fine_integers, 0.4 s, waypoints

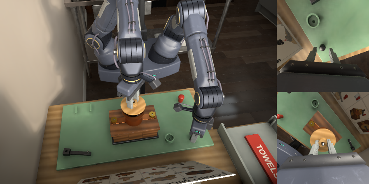R 510 -95 195, 0 0 -100, 76 -65 0, 28. L 600 134 52, 0 0 -100, -86 51 0, 43. Base. Camera 977 -151 758, -67 11 -74, 17 99 0
51016,-9474,19460,-28487,-13191,23,2809,60009,13382,5240,15576,-27267,14,4250,0,0,0

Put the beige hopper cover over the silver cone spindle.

51005,-9459,17878,-28486,-13186,27,0,60011,13383,5240,15576,-27267,16,4250,5,12,1
